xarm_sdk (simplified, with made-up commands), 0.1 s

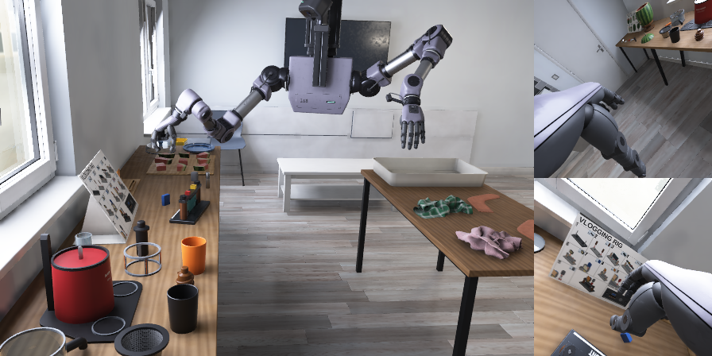R 492 -586 315, 1 1 -100, 15 -99 -1, 39, tips 15 20 124, 23 74 126, 5 74 125, -11 40 66, -27 38 59. L 517 347 406, 0 0 -100, -100 0 0, 96, tips 15 12 123, 26 -105 124, 5 -106 125, -16 -106 122, -40 -102 103. Base. Camera 2255 115 743, -95 -15 -28, -16 99 3
right.set_servo_cartesian([491.9, -586.3, 315.0, -179.5, -0.5, 8.5])
right.set_gripper_position(342)
right.move_thumb(14.8, 20.1, 124.2)
right.move_index(22.9, 73.5, 125.5)
right.move_middle(5.0, 73.8, 125.4)
right.move_ring(-11.3, 40.1, 66.0)
right.move_little(-27.0, 37.5, 59.0)
left.set_servo_cartesian([517.0, 347.0, 406.1, -180.0, 0.0, -90.0])
left.set_gripper_position(850)
left.move_thumb(15.0, 12.0, 123.1)
left.move_index(25.9, -105.4, 124.4)
left.move_middle(5.0, -106.2, 125.3)
left.move_ring(-16.1, -106.3, 121.7)
left.move_little(-39.7, -102.0, 103.2)
base.move(0.0, 0.0, 0.0)

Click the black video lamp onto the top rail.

right.set_servo_cartesian([492.3, -586.3, 314.6, -179.5, -0.6, 8.4])
right.set_gripper_position(346)
right.move_thumb(14.9, 20.0, 124.2)
right.move_index(23.1, 73.7, 125.6)
right.move_middle(5.0, 74.2, 125.5)
right.move_ring(-11.3, 40.2, 66.1)
right.move_little(-27.1, 37.5, 59.1)
base.move(-0.9, -1.4, -0.1)
